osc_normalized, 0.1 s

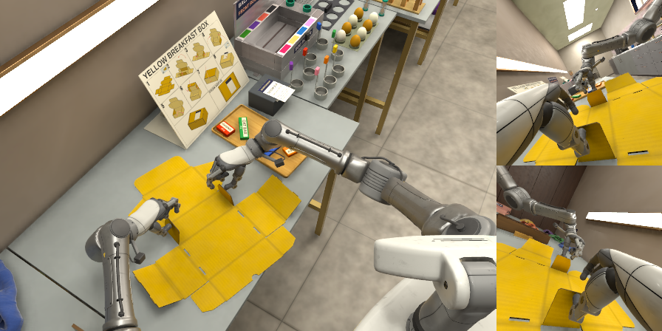R 721 -88 869, -1 52 -85, 30 81 50, 17, tips 16 30 121, 17 81 124, 7 47 80, -11 43 72. L 718 84 868, 0 -52 -85, -32 81 -49, 17, tips 16 -30 121, 17 -80 123, 6 -47 81, -10 -43 71. Base. Camera 64 347 1969, 48 -40 -78, -64 -77 0

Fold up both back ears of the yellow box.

[-0.004, 0.047, -0.021, 0.009, -0.002, -0.006, 0.56, -0.003, -0.016, 0.004, 0.000, 0.000, 0.000, 0.000, 0.000, 0.000, 0.000, 0.000, 0.000, -0.001, -0.043, -0.021, -0.014, 0.002, 0.006, 0.56, -0.003, 0.014, 0.000, 0.000, 0.000, 0.000, 0.000, 0.000, 0.000, 0.000, 0.000, 0.000, 0.000, 0.000, 0.000]
